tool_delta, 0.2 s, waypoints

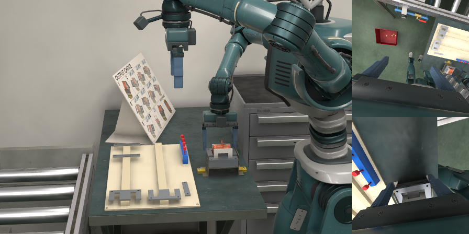R 141 726 1875, 0 100 -7, 100 0 7, 91. L -2 346 1354, 0 100 0, -7 0 100, 110. Base. Camera 788, 0 31 95, 100 1 0

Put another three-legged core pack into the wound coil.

R489500501500500500500 L500500500 B500500500
